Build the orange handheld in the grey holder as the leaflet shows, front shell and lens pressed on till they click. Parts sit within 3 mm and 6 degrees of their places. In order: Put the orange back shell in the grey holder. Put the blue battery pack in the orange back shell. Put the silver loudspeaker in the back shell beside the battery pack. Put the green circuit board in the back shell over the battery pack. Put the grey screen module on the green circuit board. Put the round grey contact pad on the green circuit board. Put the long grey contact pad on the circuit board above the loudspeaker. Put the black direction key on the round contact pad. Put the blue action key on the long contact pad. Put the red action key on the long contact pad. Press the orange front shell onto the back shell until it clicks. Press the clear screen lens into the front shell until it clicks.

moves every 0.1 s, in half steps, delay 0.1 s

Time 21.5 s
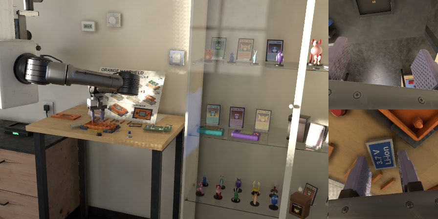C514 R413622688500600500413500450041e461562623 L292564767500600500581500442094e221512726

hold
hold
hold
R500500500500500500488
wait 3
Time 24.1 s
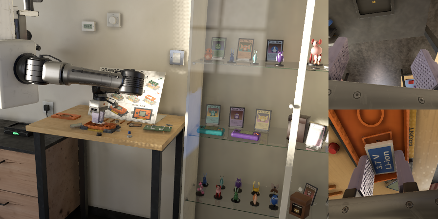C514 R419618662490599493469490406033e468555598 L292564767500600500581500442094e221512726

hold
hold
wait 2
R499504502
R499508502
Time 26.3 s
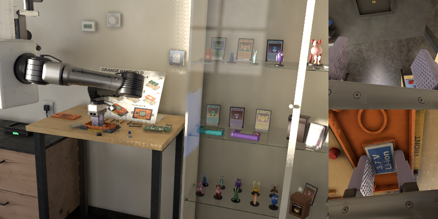C514 R419622662500600500469500405033e467558598 L292564767500600500581500442094e221512726

R500502500500500500500
R500500500500500500510
R500500500500500500506
hold
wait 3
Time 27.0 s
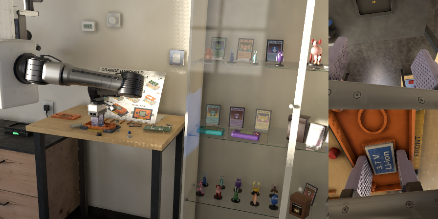C514 R419622662500600500469500405039e467558598 L292564767500600500581500442094e221512726

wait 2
R500492500
R501482503500500500496
R508470513
R519466526
R539474554
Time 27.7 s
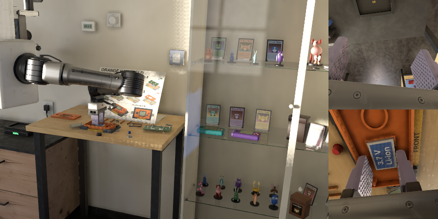C514 R419619662500600500469500405035e468556598 L292564767500600500581500442094e221512726

R556488579
R568498597e495490552
R568500597e492494557
R559506581e491498551
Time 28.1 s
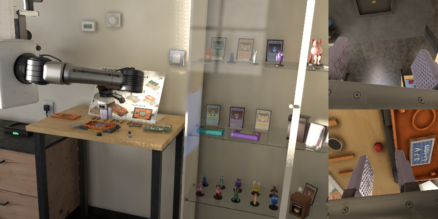C514 R430616677500600500469499405035e467554606 L292564767500600500581500442094e221512726

R543512559
R523512531
R507510512
hold
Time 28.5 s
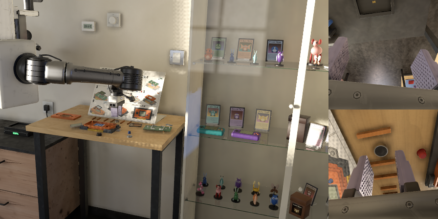C514 R439617690500600499469499405035e465554614 L292564767500600500581500442094e221512726

hold
hold
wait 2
R502514501
R502528501
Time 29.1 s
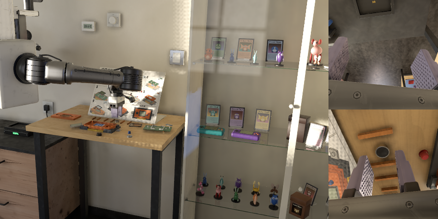C514 R439618690500600500469500405035e465555615 L292564767500600500581500442094e221512726

R502534501
R500530500
R500520500
R500510500
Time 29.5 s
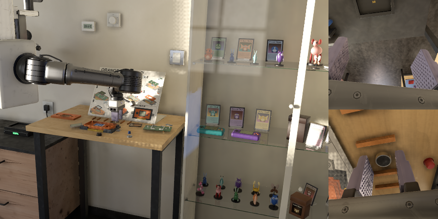C514 R440623690500600500469500405035e465558615 L292564767500600500581500442094e221512726

R502504501
hold
hold
R498500499500498500484
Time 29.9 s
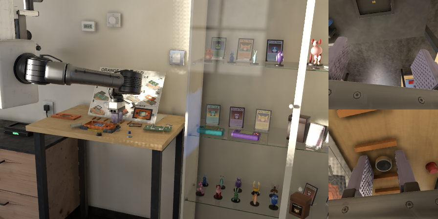C514 R440625690500600500469500405035e464558615 L292564767500600500581500442094e221512726

hold
hold
hold
hold
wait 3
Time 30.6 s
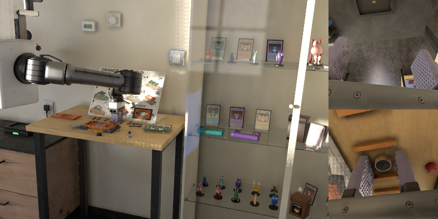C514 R440625690500600500470500405035e464558615 L292564767500600500581500442094e221512726

hold
hold
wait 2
R500490500
R500480500
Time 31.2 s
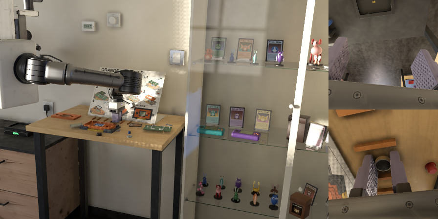C514 R440625690500600500470500405022e464558615 L292564767500600500581500442094e221512726

R501460498500504500500
R500448493500510500500
R497456479497530501500
R493474460493552503500
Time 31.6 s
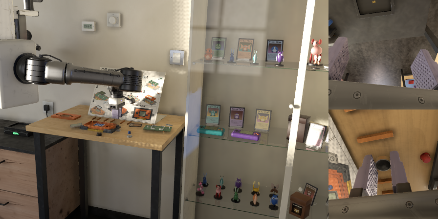C514 R440619690500600500468500405022e465555614 L292564767500600500581500442094e221512726

R488490445491572506500e509490461
R486496436492584509500e509494449
R486500434492588509500
R485500431493590510500
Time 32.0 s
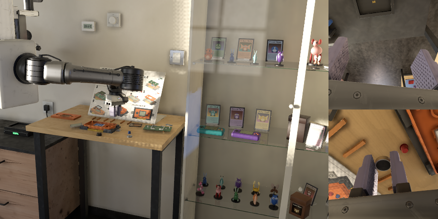C514 R438614680495600496428494431022e467553606 L292564767500600500581500442094e221512726

R484500433495590511500
R485500435495590511500
R486504441498586511500
R489506447501578510500
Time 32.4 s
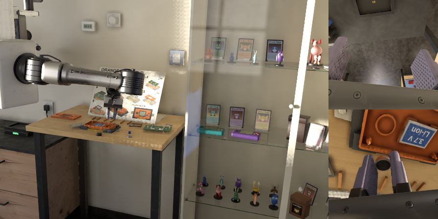C514 R434614666486599498402485489022e468554590 L292564767500600500581500442094e221512726

R492516461500554507500
R495526478499530504500
R497524493499512502500
R500516500500504500500
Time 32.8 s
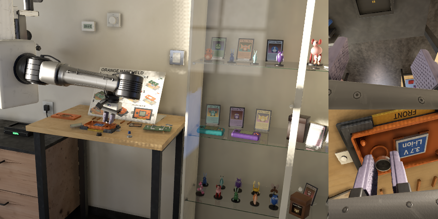C514 R433617657481598505406481527022e467556579 L292564766500600500581500442094e221512726

R500508500
hold
R500500500
hold
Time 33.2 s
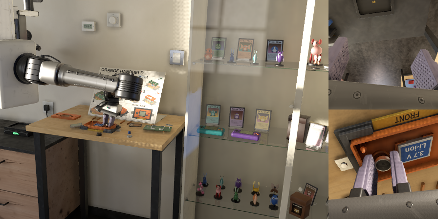C514 R432620657481598506407480530022e467557579 L292564767500600500581500442094e221512726

hold
R502504501
R502508501
R500508500
R500506500
R504504498
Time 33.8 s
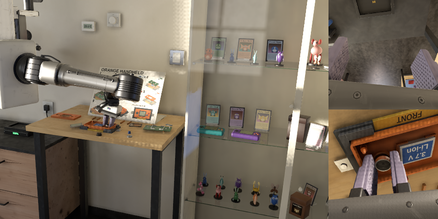C514 R433621657481598506407480530022e467557579 L292564767500600500581500442094e221512726

R507502497499500497500
R504502498494500480500e503494521
R500504500488500464500
R499504502491500470500
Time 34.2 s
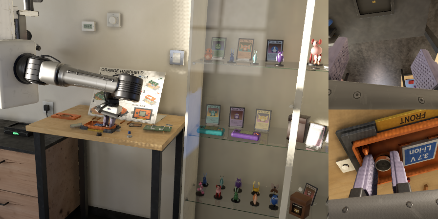C514 R433622657486599504406486530022e467557580 L291564767500600500581500442094e221512726

R499504502496500488500
hold
hold
hold
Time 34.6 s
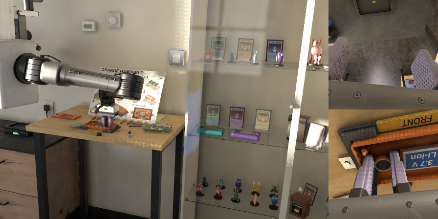C514 R433622657500600500405500531022e467557585 L292564767500600500581500442094e221512726

R500500500500500500506
hold
hold
hold
hold
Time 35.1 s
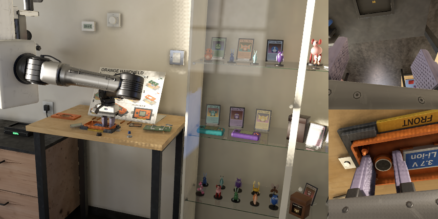C514 R433622657500600500405500531028e467557585 L292564767500600500581500442094e221512726

hold
R500490500
R502480501500498500535
R516468501500488500500
R537466502500472500500
R573476505500444500500
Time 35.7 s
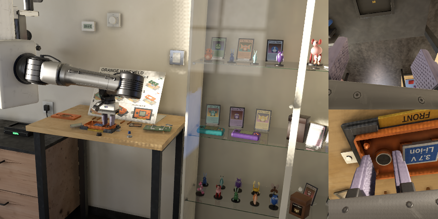C514 R434619657500600500404500527028e468555584 L292564767500600500581500442094e221512726

R603488507500420500500
R616498509500410500500e499484483
R619500508500406500500e500486493
R619500508501406498500e501490496
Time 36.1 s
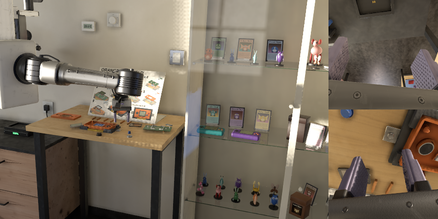C514 R453615658500600500402500478057e467552580 L292564767500600500581500442094e221512726

R619500508501406498500e501494506
R618500510500406500500
R618500510500406500500
R604504508501416498500
